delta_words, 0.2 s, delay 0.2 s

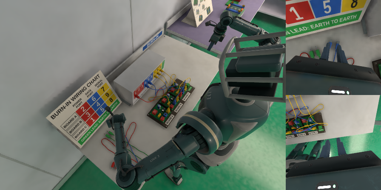R 452 716 880, -7 100 5, 54 -1 84, 22. L -175 968 468, -24 87 43, 88 1 47, 22. Base. Camera 1055, 1 82 57, 100 -1 0

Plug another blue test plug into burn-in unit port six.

R right 0 L down 23 tipaway 0 B500500500
